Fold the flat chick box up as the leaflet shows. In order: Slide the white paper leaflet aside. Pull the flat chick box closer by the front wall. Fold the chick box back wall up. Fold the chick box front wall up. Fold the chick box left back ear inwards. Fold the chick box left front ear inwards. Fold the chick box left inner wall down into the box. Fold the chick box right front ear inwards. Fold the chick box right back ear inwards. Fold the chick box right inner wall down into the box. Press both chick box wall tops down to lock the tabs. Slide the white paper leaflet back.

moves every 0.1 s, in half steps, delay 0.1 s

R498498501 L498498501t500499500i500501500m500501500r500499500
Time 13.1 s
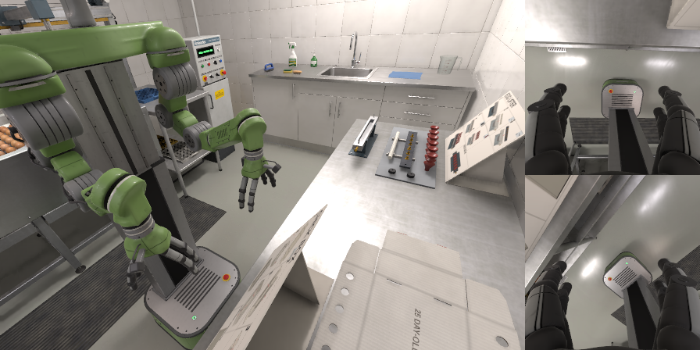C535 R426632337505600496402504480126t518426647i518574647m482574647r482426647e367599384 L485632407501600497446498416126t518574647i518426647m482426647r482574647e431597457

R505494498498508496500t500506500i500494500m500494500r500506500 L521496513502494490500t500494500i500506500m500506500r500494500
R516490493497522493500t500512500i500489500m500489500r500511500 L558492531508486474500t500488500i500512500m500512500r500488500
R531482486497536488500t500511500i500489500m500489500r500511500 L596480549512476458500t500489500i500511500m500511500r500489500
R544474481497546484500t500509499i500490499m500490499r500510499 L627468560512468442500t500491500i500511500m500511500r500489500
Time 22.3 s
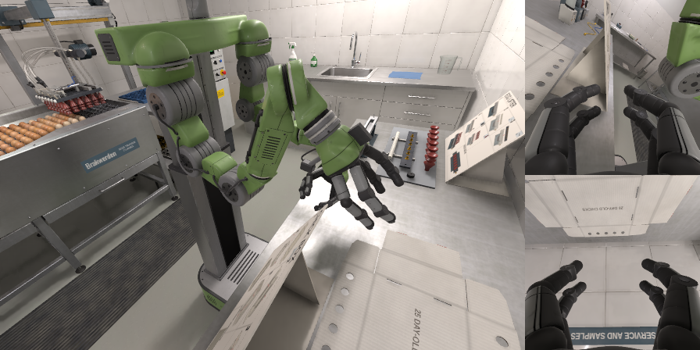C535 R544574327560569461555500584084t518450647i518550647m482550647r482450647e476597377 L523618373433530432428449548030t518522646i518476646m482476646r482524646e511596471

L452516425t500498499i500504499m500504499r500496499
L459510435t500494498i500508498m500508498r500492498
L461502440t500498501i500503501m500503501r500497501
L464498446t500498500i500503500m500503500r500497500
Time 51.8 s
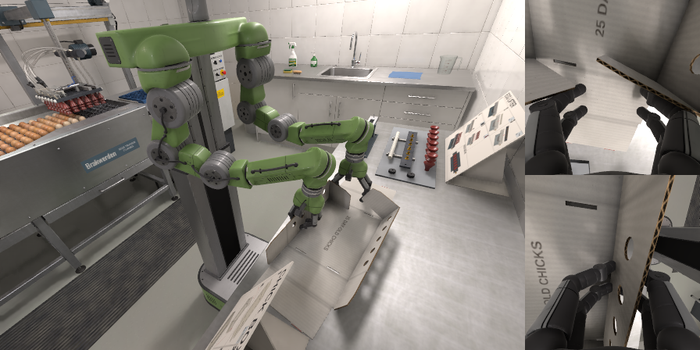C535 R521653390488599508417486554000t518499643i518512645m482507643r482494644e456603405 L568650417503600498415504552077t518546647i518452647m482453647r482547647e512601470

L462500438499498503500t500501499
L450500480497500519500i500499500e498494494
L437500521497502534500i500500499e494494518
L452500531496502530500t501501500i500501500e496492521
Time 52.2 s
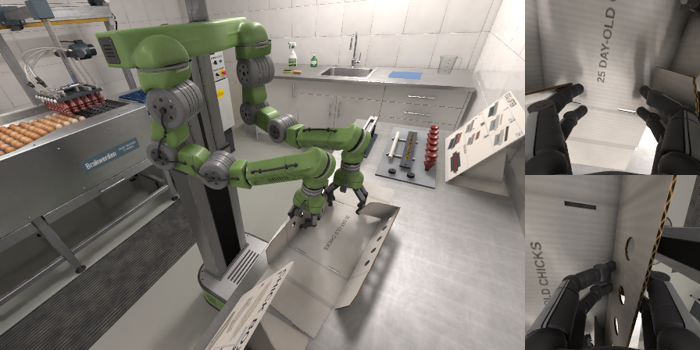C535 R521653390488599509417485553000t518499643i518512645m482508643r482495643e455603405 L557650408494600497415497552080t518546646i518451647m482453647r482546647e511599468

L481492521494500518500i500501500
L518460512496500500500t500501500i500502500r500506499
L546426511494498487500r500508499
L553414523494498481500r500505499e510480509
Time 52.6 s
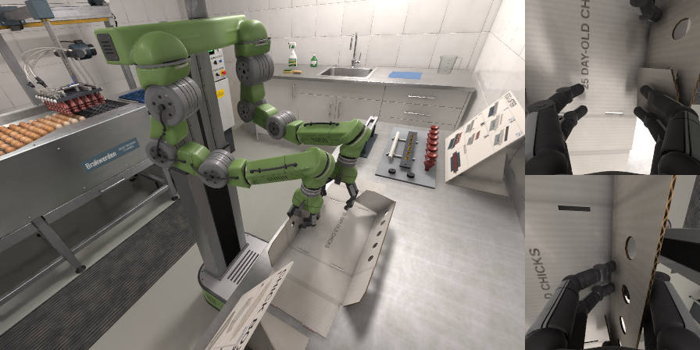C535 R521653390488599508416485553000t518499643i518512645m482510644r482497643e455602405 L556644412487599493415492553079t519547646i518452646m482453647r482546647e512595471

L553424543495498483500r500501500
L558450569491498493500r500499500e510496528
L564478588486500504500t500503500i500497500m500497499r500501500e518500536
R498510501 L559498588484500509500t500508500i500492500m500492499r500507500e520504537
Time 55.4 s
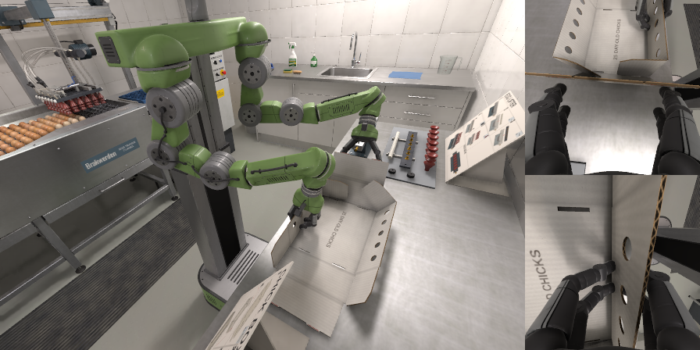C535 R521653390488599509416485552000t518499643i518511644m482510644r482497643e456604405 L580628437473579445413504549126t518575647i518426647m482426647r482574647e523591487

hold
L499500498t500498500
L501500491503500501500
L514500457512508503500
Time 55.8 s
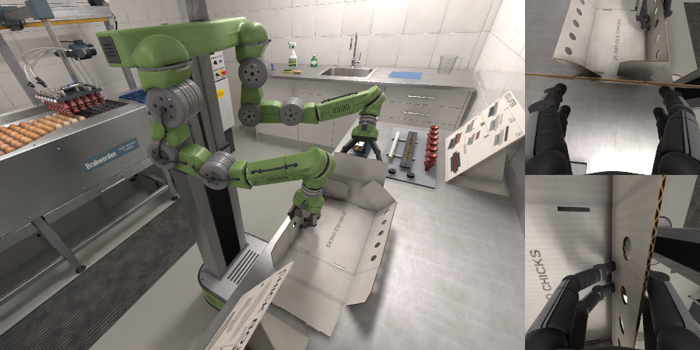C535 R521653390488599509416485552000t518499643i518511644m482510644r482497643e456604405 L581628437473579445413504549126t518574646i518426647m482426647r482574647e524590486

L528498418522516506500t501498501
L536498397525520509500
L534506403525518509500
L529522416522512506500
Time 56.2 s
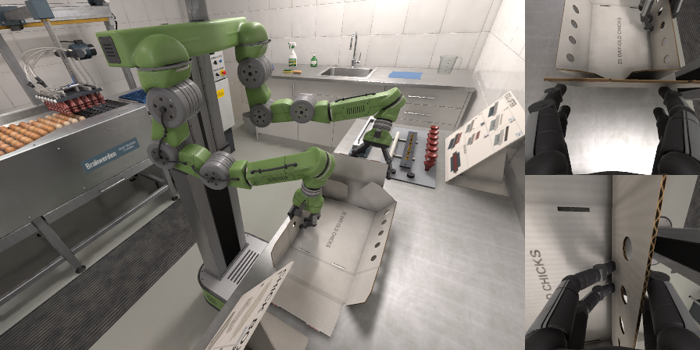C535 R521653390488599509416486552000t518499643i518511644m482510644r482498643e455604405 L587629421462584462420491560126t518574646i518426647m482426647r482574647e541581471

R494516501 L528534427519508505500
L519538444519506503500t500499501
L506536463515504500500
L492530482511502500500
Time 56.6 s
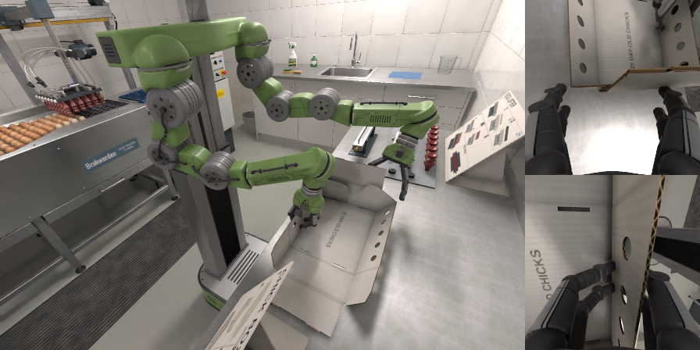C535 R521653390488599509416485552000t518499643i518511644m482510644r482498643e456604405 L591636408455587478426478563126t519575646i518426647m482426647r482574647e552576458

L483518496509502501500
L466506506502500499500e470530511
Re498508501 L440496513491496499500e439552535
L421488514484494503500t502499500
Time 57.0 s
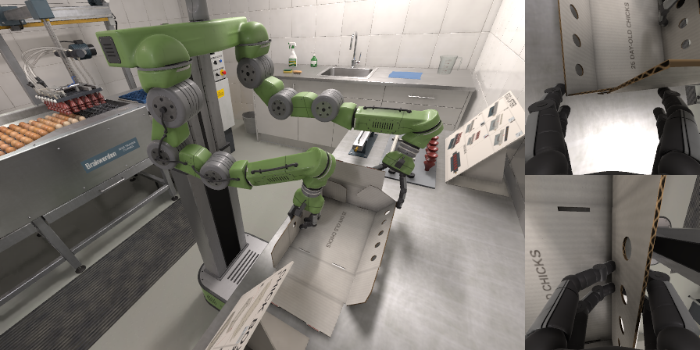C535 R521653390488599509416485552000t518499643i518511644m482510644r482498643e455604405 L587639408455587481427476563126t517573647i518425646m482426647r482574647e546581460

L433490501487496506500t503500500
L457500481494498507500i500504501
L477506477i500505502
L487508486499494498500t505497502i500506503
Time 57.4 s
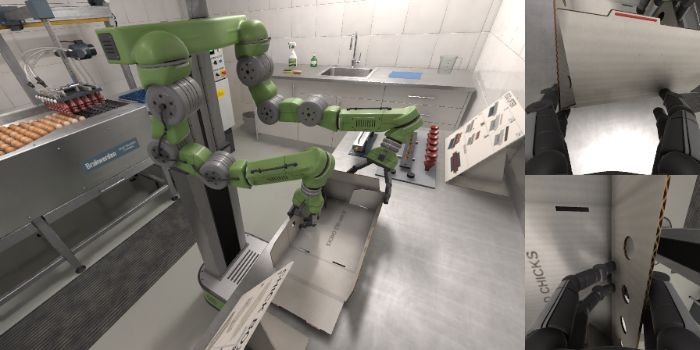C535 R521653390488599508416486552000t518499643i518511644m482511644r482498643e455604405 L577636409452584475428478565126t515576646i518423645m482425647r482574647e541583463

L494508501500492489500t505495502
L496508511501490482500t505494502i500506502
L496510511505488476500t504494502i500507502
L493512505512488471500t502495502
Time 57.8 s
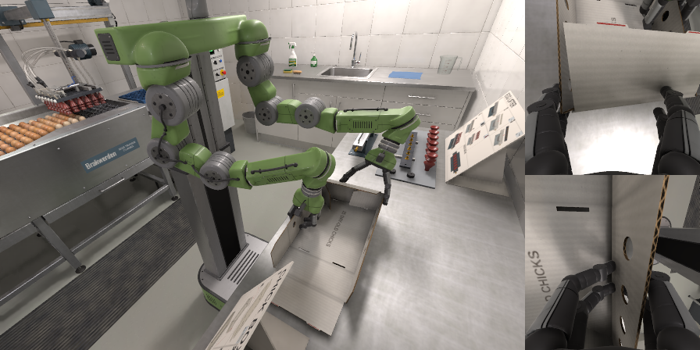C535 R521653390488599509416485552000t518499643i518511644m482511644r482498643e455604405 L577637409460588473424484562126t520575646i518424646m482425647r482574647e535587466

L490512502515490465500t501495502i500506503
L489512500517492462500i500506503
L489514500512494473500
Lt498492503
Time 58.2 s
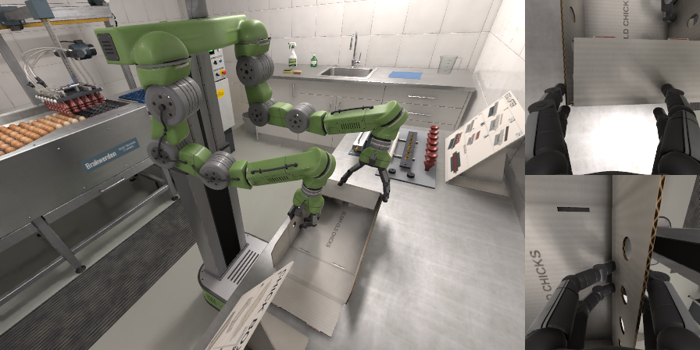C535 R521653390488599509416485552000t518499643i518511644m482510644r482498643e456604405 L577636410481596482418494557126t522578645i518427647m482425647r482574647e528590465

L496520500501498491500t497491504
Lt497490504i500504501
Lt498488505
Lt497487505
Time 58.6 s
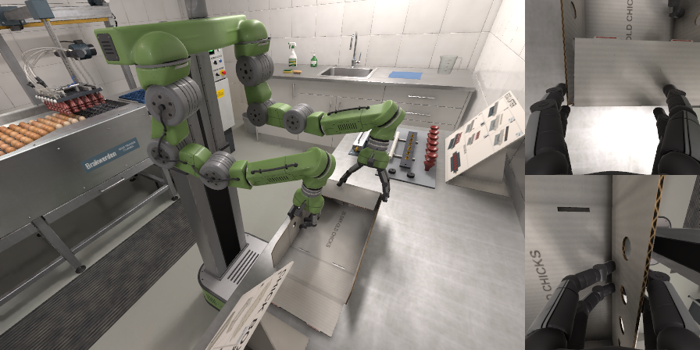C535 R521653390488599509416485552000t518499643i518511644m482510644r482498643e456604405 L577636410482597483417494556126t521579645i518428647m482425647r482574647e527590465

L496516502493504505500t497486505i500502501
L498514501490506522500t497485505
L501508497484508529500t497486505i500503501
L505502496480508530500t497488504
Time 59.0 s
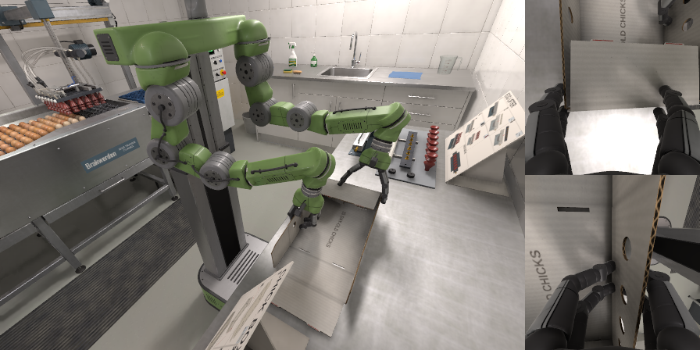C535 R521653390488599509416485552000t518499643i518511644m482510644r482498643e456604405 L576637409466592479421484559126t519571648i518427647m482425647r482574647e533586465

L504502498483506522500
L503502501491502508500t499495501i500501500
L502504504496500495500t500496501
L501506506500496489500t500498500
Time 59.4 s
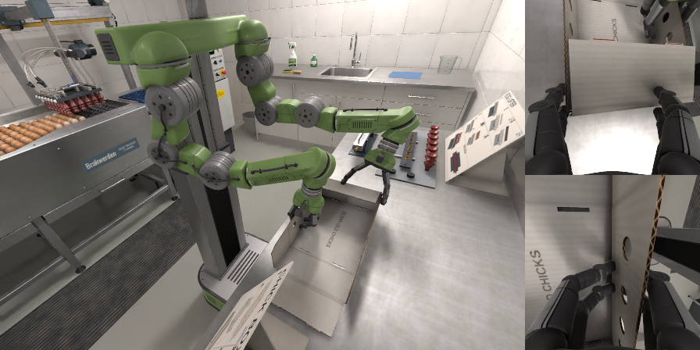C535 R521653390488599509416485552000t518499643i518511644m482510644r482498643e456604405 L576637409457586473424482562124t517568649i518428647m482425647r482574647e537585465

L499508507505494481500t500499500i500499500e467532510
Re498502501 L496508506510494472500t499500500e457542507
L493510503516494467500t500501500e451538503
L492510501517494464500t500502500
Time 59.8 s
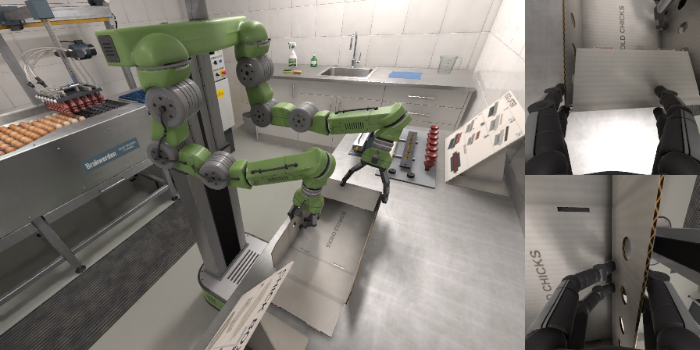C535 R521653390488599509416485552000t518499643i518511644m482510644r482498643e456603405 L577637410474594478419491557126t518570648i518426647m482425647r482574647e530590466

L494510501512496473500t499501500
Lt499500500
Lt498499500
hold
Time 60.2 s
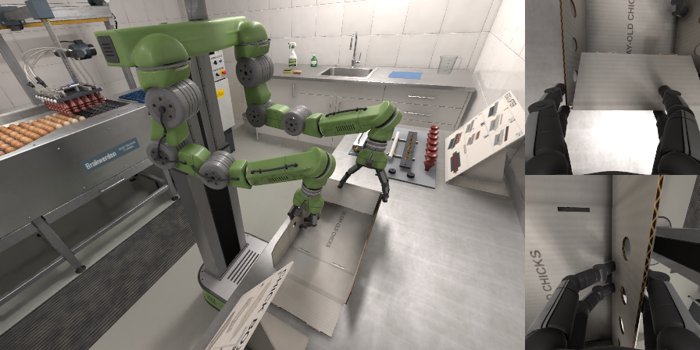C535 R521653390488599509416485552000t518499643i518511644m482510644r482498643e456603405 L576637410484597482417496555126t519574646i518426647m482425647r482574647e526592466

L498510505499502494500
L496502506498498475500i500499500
L491492508494494450500i500499500
L466494523497496453500i500500499
L445506539505500472500t497496502i500501500
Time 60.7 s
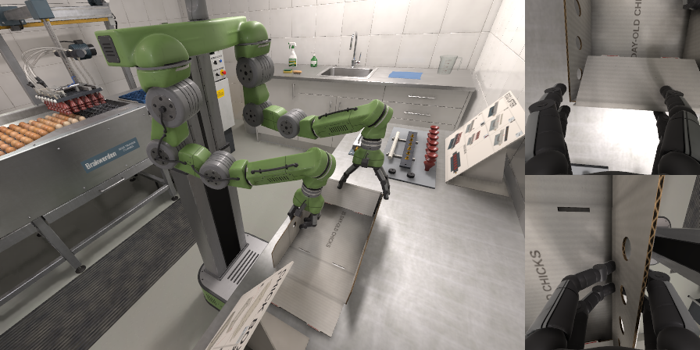C535 R521653390488599509416485552000t518499643i518511644m482510644r482498643e456603405 L575635410505598480416515552126t519574646i518425647m482425647r482574647e515600471

L454530530518504501500
L480550513528504525500t497503499
L496550502528504520500t497504499
L500538500526504500500t498504499r500501500
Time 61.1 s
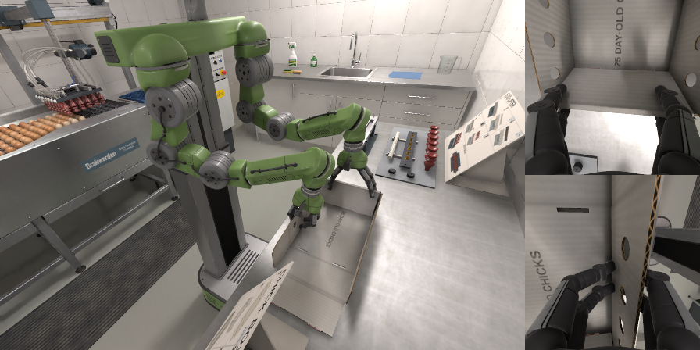C535 R521653390488599509416485552000t518499643i518511644m482510644r482498643e456603405 L568641415499600494416503554126t518571648i518426647m482425647r482574647e515598469

L501518506532502482500t498503499
L503502512540502472500t499501499m500501500r500501500
L504508509520504485500
L502524506491502504500
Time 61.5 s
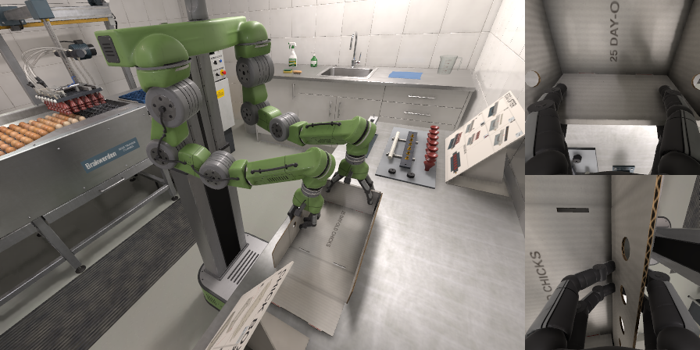C535 R521653390488599509416485552000t518499643i518511644m482511644r482498643e456603405 L568644416509598515416500555126t520575646i518426647m482428648r482574647e514597465

L500538504484502509500t496499500i500499500
Re496506500 L499544503m500498499r500499500e498532510
L500530504513504494500t497496502
L501516508527504486500i500502501r500498500
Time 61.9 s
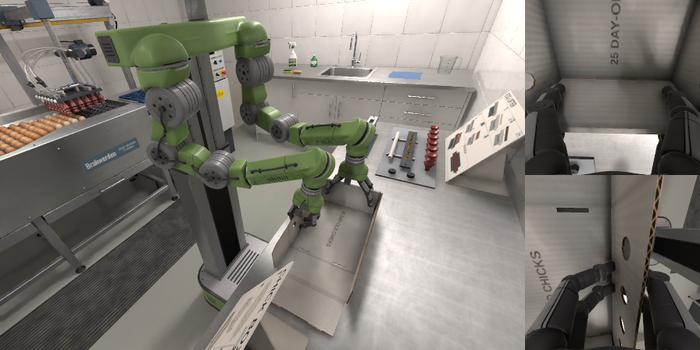C535 R521653390488599509416485552000t518498643i518511644m482510644r482498643e456603405 L568648415504600505416501554126t519578644i518424646m482425646r482575646e514601466

L505508511533502481500t496494503i500503501
L506502513534502479500t495493503i500504502
L504500509526502484500i500505502r500502499
Lt495492503i500506503r500503499
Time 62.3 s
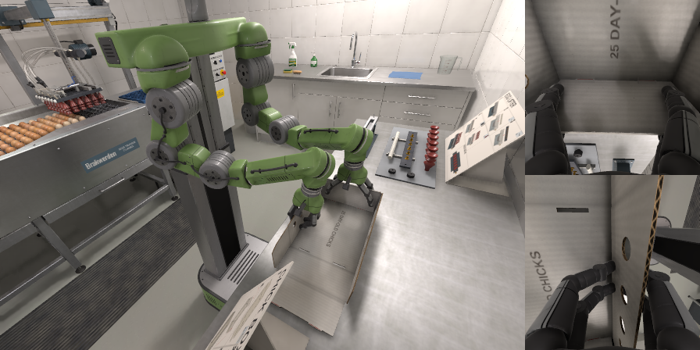C535 R521653390488599509416485552000t518499643i518511644m482511644r482498643e456603405 L569647417514597521416500554126t519577645i518422645m482426646r482571647e513599463

L500512504507504495500t496492503i500507503
L500524504503504497500t496491503r500503499
L500526504504504498500i500506502
Lt496490503i500506502m500501501r500501499
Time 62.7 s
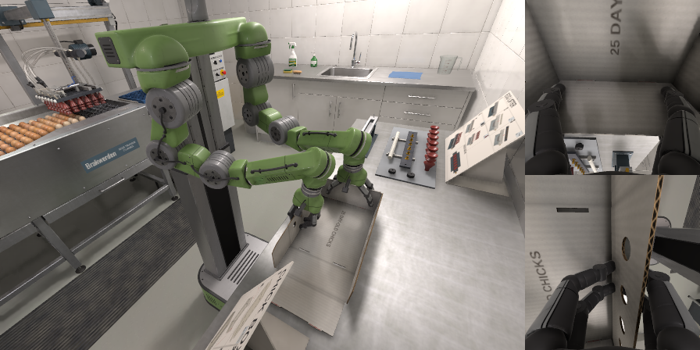C535 R521653390488599509416485552000t518498643i518511644m482510644r482498643e456603405 L569648417515596522416501554126t518577646i518425646m482425646r482575646e513600463

Li500506502
Lt496490503
Lt496489504m500503501
R495506498 L498522505497504503500m500504502r500500501
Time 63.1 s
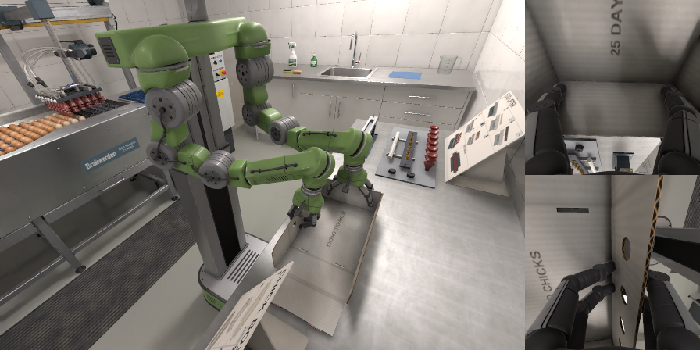C535 R521653390488599509416485552000t518499643i518511644m482510644r482498643e456603405 L569648417515596522416500554126t518576646i518426647m482424646r482575646e513600463

R495494498499500503500t500515491i500472485m500473485r500525485 L498524505485504511500t497488504
R497490497t500507496i500488495m500488495r500512494 L497526503476504515500t497490503
R497486499t500500499i500500501m500501500r500501500 L498520501474504515500m500503501r500498501
Rt500499500i500501500r500500499 L496512502479502511500t498497501i500498499r500498501
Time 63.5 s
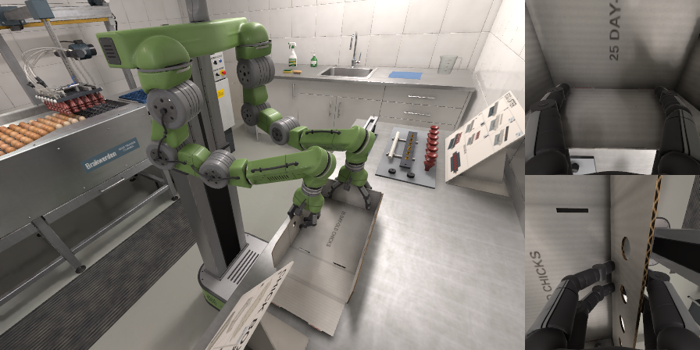C535 R521652390487599508416485552000t518497644i518512645m482512645r482497644e455602405 L569652416503600506416499555121t516567649i518430648m482427648r482575646e514602468

R496492502t500499499i500501499m500501499r500499499 L497508503487502506500t499500500i500496498m500500499r500499500
R496496502498502496500t500499499i500502499m500501499r500499499 L508506518494502502500t500502500m500498499
R498498501494504492500t500496500i500504500m500504500r500496500 L521504539t500503499
R497498499494504492500t500484502i500512501m500513501r500485502 L535502557t500504499
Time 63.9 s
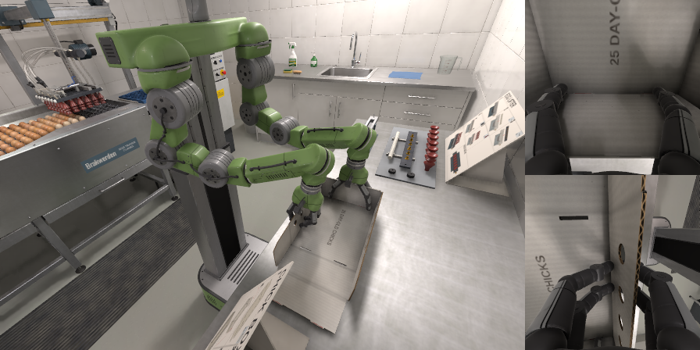C535 R521651390490599506417488554004t518494643i518515645m482514644r482494643e454602406 L571654420500600500416500555126t516568649i518427646m482427647r482574647e514603471

R498498496t500479503i500517502m500518502r500479503 L543498571t502504498i500499500
R501498491t500478502i500520501m500520501r500477502 L546498576t503504498
R502498488t500480501i500520501m500519501r500478501 L548500577
R505498487499500498500t500481500i500519500m500519500r500479500 L548500577500500500500
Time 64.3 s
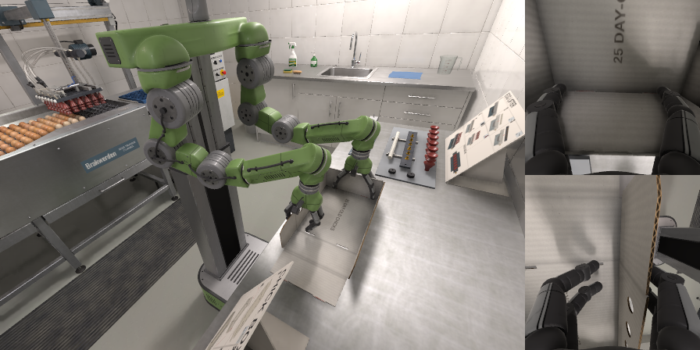C535 R521650388492600506417490555052t518468646i518536647m482536646r482469646e453603406 L581654436500600500417500555126t518573647i518426646m482426647r482574647e517604476

R507498486t500485500i500514500m500514500r500484500 L548500575t500501500
R508498488i500507500m500507500r500490500 L538500564
R506498489i500501500m500501500 L528500551
R505500491 L515508530
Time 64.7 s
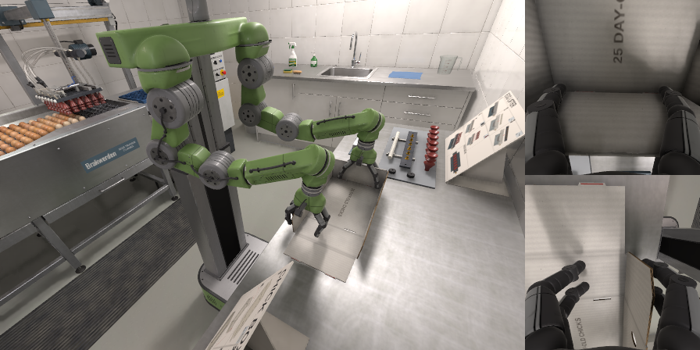C535 R523650385493600505417491555079t518453646i518548647m482548647r482454647e455602405 L590654450500600499417500555126t518574647i518426646m482426647r482574647e520604480

R504500494 L505518511
R503498497m500499500 L499516503
hold
hold
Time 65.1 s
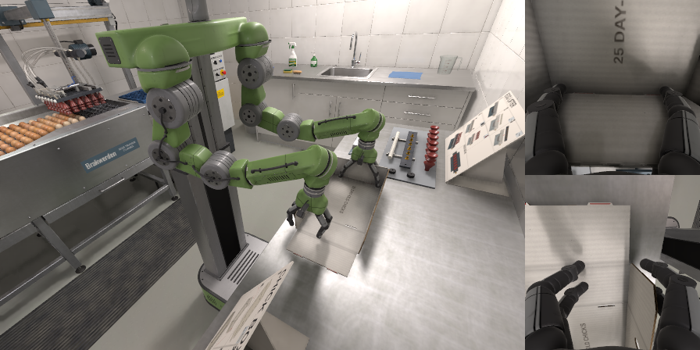C535 R524650384493600505417491555078t518453646i518548647m482548647r482453647e456602404 L591655451500600500417500555126t518575646i518426646m482426647r482574647e521605481

Lt500498501
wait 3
R500502500 Lt501497501i500501501
hold
R501500502
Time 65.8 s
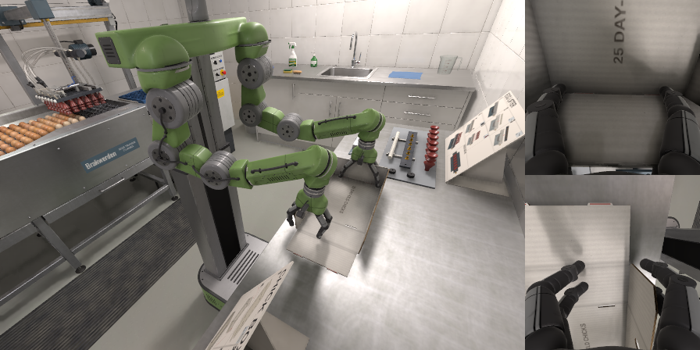C535 R524650384493600505417491555078t518453646i518548647m482548647r482453647e457603404 L591655451500600500417500555126t518575646i518426646m482426647r482574647e521605481

hold
Lt500497501
R505500496499500498500 L497510499
R517498488496502495500 L497512499t500496502
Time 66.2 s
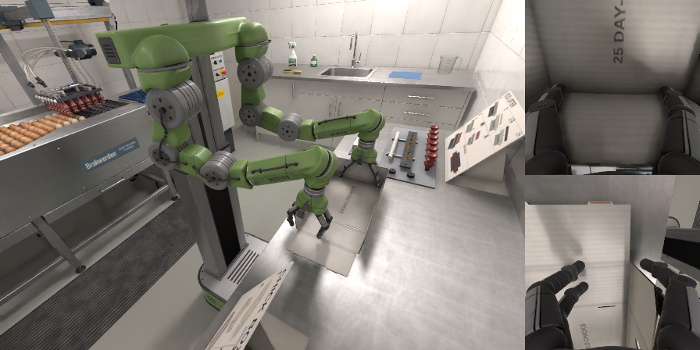C535 R524650384493600505417491555078t518453646i518548647m482548647r482453647e457603404 L591655451500600500417500555126t519575646i518426647m482426647r482574647e521605481

R535498485494502492500 L496514500
R557500486493502490500 Li500501500
R572500491493500490500
R578500504493500490500m500498500
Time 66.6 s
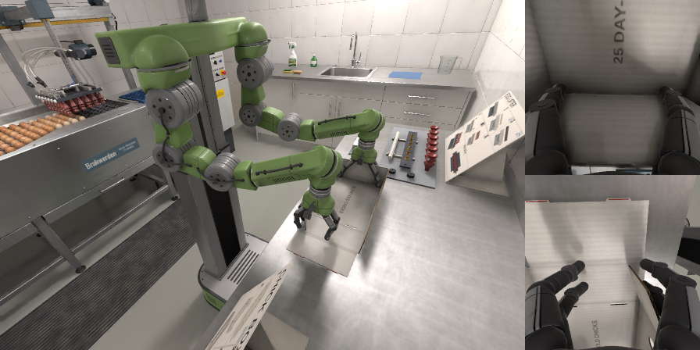C535 R534650381499600501417498556078t518453646i518548647m482549646r482453647e465604402 L591655451500600500417500555126t518575646i518426647m482426647r482574647e521605480

R574500520494500492500m500497500 Lt500495502
R561498537495500493500
R546498552
R530500570502500499500m500498501
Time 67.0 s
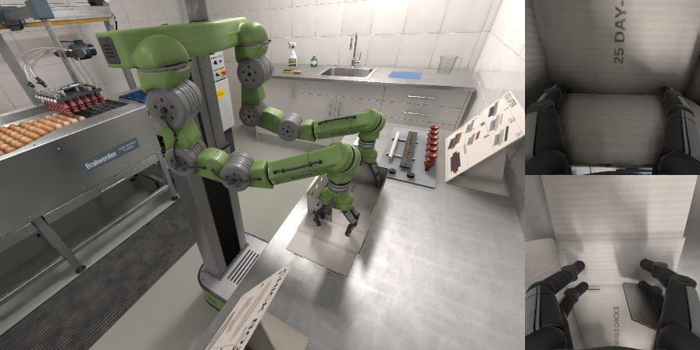C535 R549650386503600497417504555078t518453646i518548647m482547646r482453647e474604404 L591655451500600500417500555126t518575646i518426646m482426647r482574647e521605481

R515500585503502503500 Lt501494502
R501498593505502507500
R493498581505500507500 Lt501493502
R493496549504500505500m500501500
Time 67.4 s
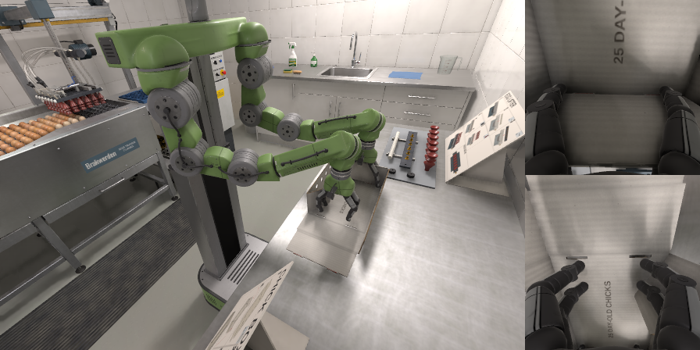C535 R551650404500600500417500556078t518453646i518548647m482545647r482453647e476603409 L591655451500600500417500555126t519575646i518426646m482426647r482574647e521605481

R497480508 Lt500493502
R504442470499500498500m500502499 Li500502501
R509416440497500493500m500503499
R507412414494500492500
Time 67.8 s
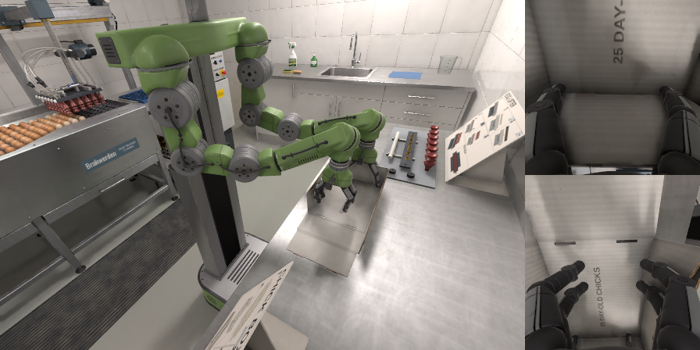C535 R552641404500600500417500556078t518453646i518548647m482545647r482453647e477598408 L591656451500600500417500555126t519575646i518425646m482426647r482574647e521605481

R505432391494500492500
R508466371492500491500 Lt500492503
R512500364491500489500 Li500503502
R515528383491500489500
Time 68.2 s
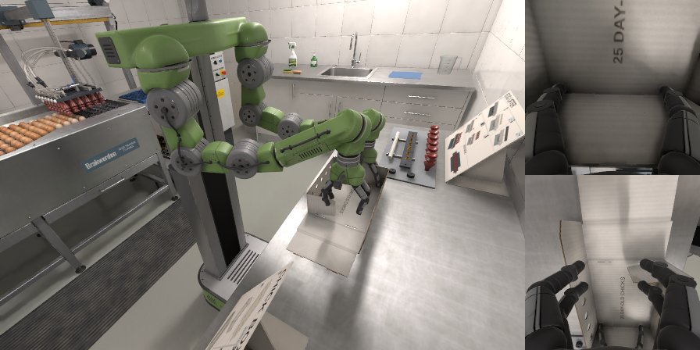C535 R553630379508600495417509556078t518453646i518548647m482547646r482453647e479594399 L591656451500600500417500555126t518575646i518425646m482426647r482574647e521605481

R512552416492500491500
R504576459e487536490
R494582492499500498500 Li500503501
R487566510501500502500
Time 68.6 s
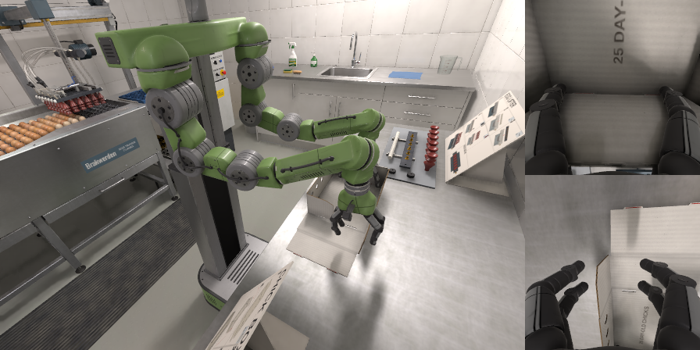C535 R555643364512599492418515555078t518453646i518547647m482547646r482453647e477601395 L591655451500600499417500555126t518575646i518426647m482426647r482574647e521605481

R477540518502500504500 Lt500491503
R462518529504500505500
R454504539505500507500 Lt500491504
R455500552507500510500
